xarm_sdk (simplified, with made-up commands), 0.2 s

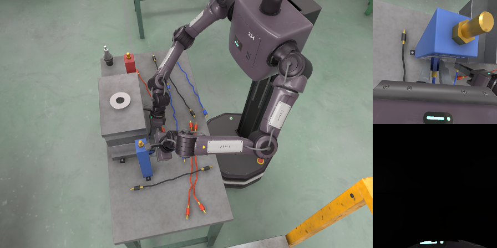R 564 -16 69, 40 25 -88, -24 -90 -36, 17. L 611 134 195, 36 -38 -86, -26 -92 29, 16. Base. Camera 758 710 1348, -25 -47 -85, -89 45 1
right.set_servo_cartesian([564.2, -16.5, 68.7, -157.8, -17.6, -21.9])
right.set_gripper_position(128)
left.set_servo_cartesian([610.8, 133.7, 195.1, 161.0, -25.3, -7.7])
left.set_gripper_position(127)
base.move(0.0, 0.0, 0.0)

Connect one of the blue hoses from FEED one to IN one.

right.set_servo_cartesian([570.2, -18.3, 63.5, -157.9, -17.6, -22.3])
right.set_gripper_position(0)
left.set_servo_cartesian([618.4, 131.7, 189.2, 161.0, -25.4, -7.4])
left.set_gripper_position(0)
